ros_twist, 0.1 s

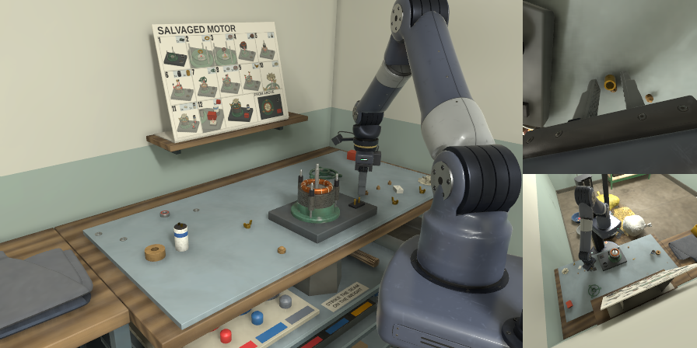R 356 -395 31, 0 0 -100, 27 -96 0, 33. Base. Camera 39 766 514, 46 -82 -35, -87 -49 0

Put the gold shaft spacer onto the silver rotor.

twist: {linear: {x: 0.000, y: 0.000, z: 0.000}, angular: {x: 0.00, y: 0.00, z: 0.00}}
gripper: {position: 0.000}
cmd_vel: {linear: {x: 0.000, y: 0.000}, angular: {z: 0.00}}
